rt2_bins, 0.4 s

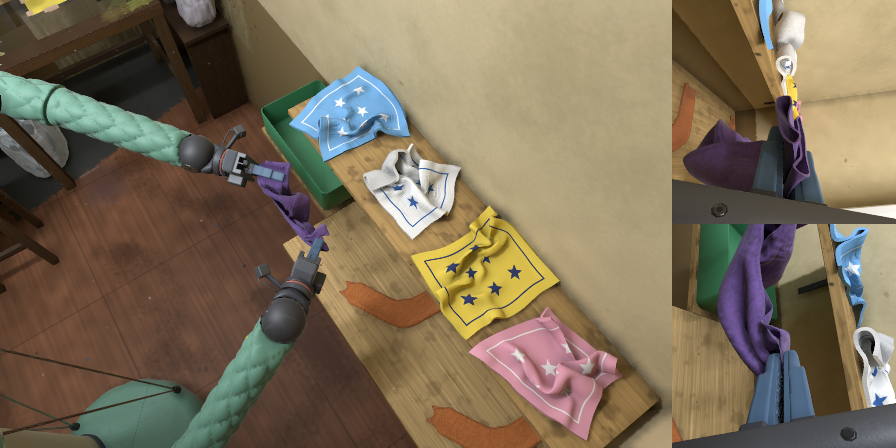R 812 -32 1075, 74 60 -32, 33 9 94, 3. L 823 138 1130, 63 -78 -2, -27 -25 93, 4. Base. Camera 624 -424 2079, 23 37 -90, 83 -55 -2

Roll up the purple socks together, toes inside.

0 125 129 120 122 113 132 255 122 118 160 155 70 114 246 128 128 128
